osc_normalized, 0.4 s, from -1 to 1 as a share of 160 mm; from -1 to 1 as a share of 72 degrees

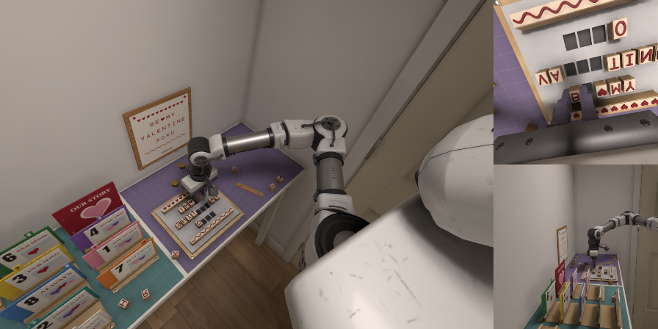R 663 85 31, -1 0 -100, -27 96 0, 15. Base. Camera 218 287 780, 50 -43 -75, -52 -85 14

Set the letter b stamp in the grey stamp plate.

[0.000, 0.000, 0.000, 0.000, 0.000, 0.000, 0.45, 0.000, 0.000, 0.000]
